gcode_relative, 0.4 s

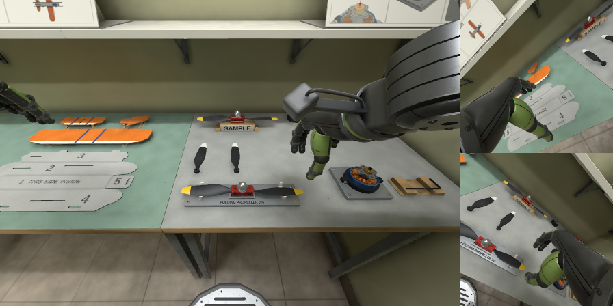R 341 -153 152, 0 -1 -100, 100 1 0, 57, tips 15 10 124, 23 83 125, 6 83 125, -10 40 66, -21 39 60. L 333 369 219, 0 0 -100, -100 0 0, 96, tips 15 12 123, 21 -106 124, 4 -106 125, -13 -107 122, -28 -104 102. Base. Head 0 43. Camera 103 1 394, 73 0 -68, 0 -100 0

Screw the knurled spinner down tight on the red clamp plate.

M2
